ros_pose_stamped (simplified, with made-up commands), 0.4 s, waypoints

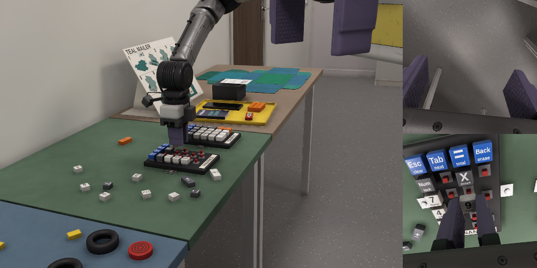R 343 -444 822, 0 0 -100, -71 -70 0, 17. L 402 200 1155, 0 0 -100, 0 -100 0, 94. Camera 677 563 1207, -35 -88 -33, -92 38 -4
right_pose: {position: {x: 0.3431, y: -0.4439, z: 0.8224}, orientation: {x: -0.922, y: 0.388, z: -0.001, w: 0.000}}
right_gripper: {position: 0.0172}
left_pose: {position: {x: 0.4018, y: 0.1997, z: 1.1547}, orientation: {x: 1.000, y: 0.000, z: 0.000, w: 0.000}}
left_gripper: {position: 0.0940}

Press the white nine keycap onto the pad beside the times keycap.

right_pose: {position: {x: 0.3430, y: -0.4431, z: 0.8033}, orientation: {x: -0.924, y: 0.383, z: 0.000, w: 0.002}}
right_gripper: {position: 0.0112}
left_pose: {position: {x: 0.4017, y: 0.1994, z: 1.1545}, orientation: {x: 1.000, y: 0.000, z: 0.000, w: 0.000}}
